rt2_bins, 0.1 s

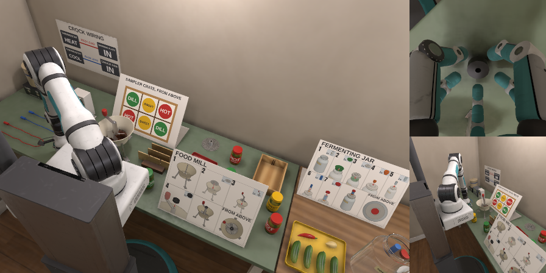R 340 442 810, 0 0 -100, 100 -6 0, 52, tips 0 -34 147, 33 -11 146, 20 28 146, -20 28 146, -32 -11 146. Base. Camera -347 -399 1924, 69 16 -71, 32 -94 10

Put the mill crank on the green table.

0 128 128 145 128 128 128 170 128 128 128 128 128 128 128 128 128 128 128 128 128 128 128 128 128 128
